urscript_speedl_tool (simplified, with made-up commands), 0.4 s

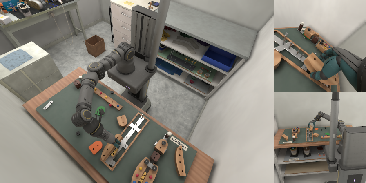R -71 692 170, 21 98 3, 77 -14 -63, 45, tips 13 10 104, 17 68 106, 4 68 106. Base. Camera 773, 5 82 57, 100 -7 0

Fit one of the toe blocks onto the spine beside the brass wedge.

speedl(in_tool([0.000, 0.000, 0.000, 0.00, 0.00, 0.00]), a=5)
rq_move(155)
set_thumb([0.000, 0.018, 0.000])
set_index([0.000, -0.020, -0.002])
set_middle([0.000, -0.018, -0.002])
set_base([0.000, 0.000, 0.000])
